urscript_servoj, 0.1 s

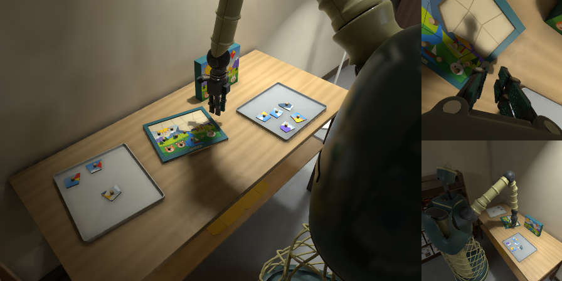R joints 133 28 -18 117 -22 -11 7, 548 -511 79, 0 0 -100, -31 -95 0, 23. Torso joints 704. Base. Camera 307 462 859, 19 -69 -69, -96 -27 0
servoj([2.3184, 0.4837, -0.3177, 2.0419, -0.3803, -0.1862, 0.1241])
rq_move(203)
set_torso([0.704])
set_base([0.000, 0.000, 0.0000])

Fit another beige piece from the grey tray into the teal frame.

servoj([2.3560, 0.5223, -0.4177, 2.0868, -0.2631, -0.1521, 0.2452])
set_base([0.000, 0.000, -0.0002])
